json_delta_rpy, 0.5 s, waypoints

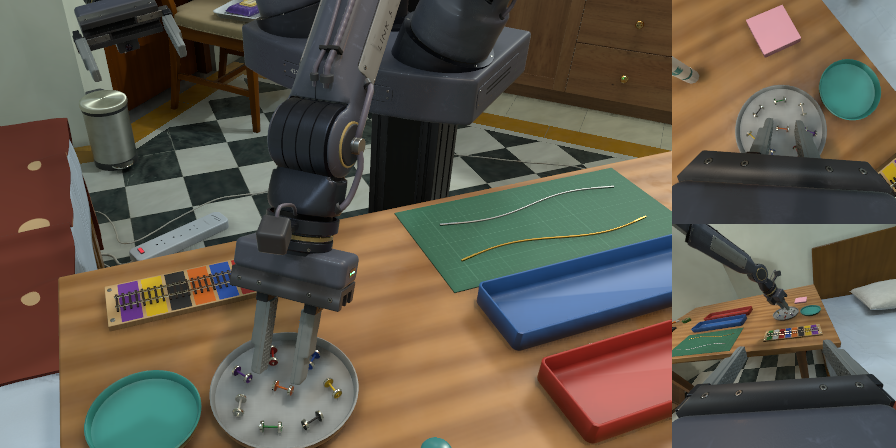R 447 -149 190, 47 83 -29, 84 -52 -13, 110. L 688 266 45, 45 11 -88, 22 -98 0, 31. Camera 1018 539 523, -68 -43 -59, -54 84 0

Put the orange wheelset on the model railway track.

{"right": {"position": {"x": -0.2, "y": -0.2, "z": 0.1}, "rotation": {"roll": 0.0, "pitch": -0.1, "yaw": 0.0}}, "left": {"position": {"x": 0.4, "y": 0.1, "z": -24.4}, "rotation": {"roll": 0.0, "pitch": -0.1, "yaw": -0.5}}}
